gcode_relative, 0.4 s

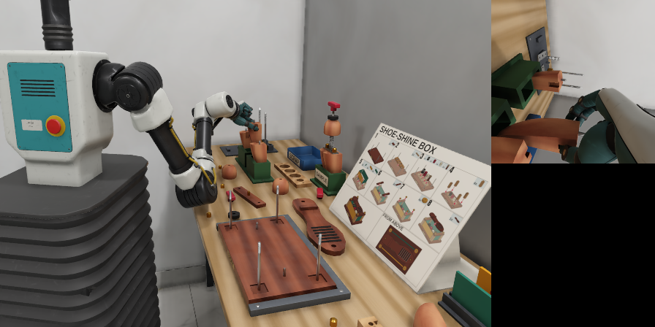R 549 -389 187, 43 -70 -56, 88 45 11, 29, tips 15 27 123, 24 70 125, 6 71 125, -10 43 56, -22 42 51. Base. Camera -860 -596 536, 93 16 -33, 16 -99 -1

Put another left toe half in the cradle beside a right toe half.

G91 G1 X-3.1 Y-4.6 Z-32.5 A-0.3 B-0.2 C0.0 S14.4
